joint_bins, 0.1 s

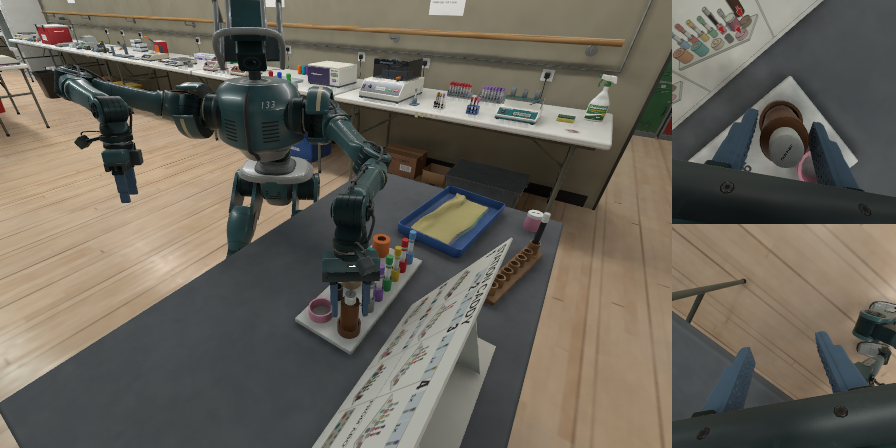R joints 127 57 -117 117 -79 80 -54, 427 -243 913, 18 0 -98, -92 -35 -17, 60. L joints 78 33 -65 48 65 -81 19, 670 353 812, 28 4 -96, 14 -99 0, 50. Torso joints 254. Base. Camera 1152 364 1333, -84 -7 -55, -9 100 1

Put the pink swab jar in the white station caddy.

128 128 128 128 128 128 128 139 130 128 129 129 128 125 128 123 128 128 128 128
